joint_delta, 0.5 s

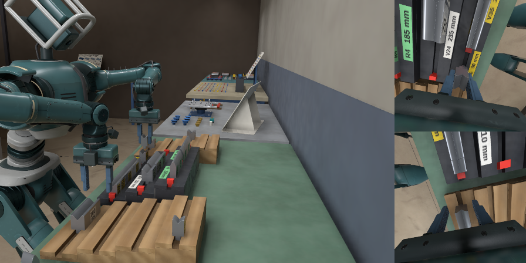R joints 115 71 -124 140 -92 77 -23, 296 -254 85, 0 1 -100, 100 0 0, 56. L joints 100 44 -99 130 -86 84 -5, 328 137 115, 0 1 -100, -100 0 0, 26. Torso joints 342. Base. Camera 665 -1099 470, -11 96 -24, 99 11 3

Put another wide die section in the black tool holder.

R484654523473472566340500 L452465467511430467552490 T501 B500500500
